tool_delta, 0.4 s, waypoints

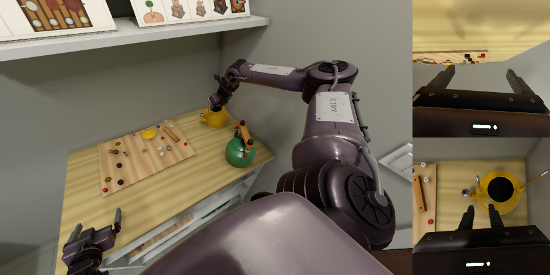R 48 472 668, -28 87 42, 83 0 56, 30. L -382 564 109, -43 47 77, -89 -9 -44, 110. Base. Head -35 48. Camera 649, 0 74 67, 100 0 0

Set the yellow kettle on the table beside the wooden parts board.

R551499540500500501500 L500500500500500500500 B500500500 E501500
